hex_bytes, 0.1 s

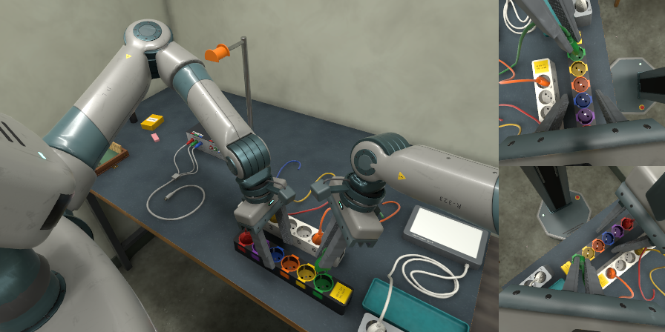R 113 570 382, -27 96 -4, -13 0 99, 12. L 23 627 445, 21 97 -15, -61 1 -79, 68. Camera 1490, -5 64 77, 100 7 0

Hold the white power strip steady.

85092D7F1800800800FFC7957A9705800800800782
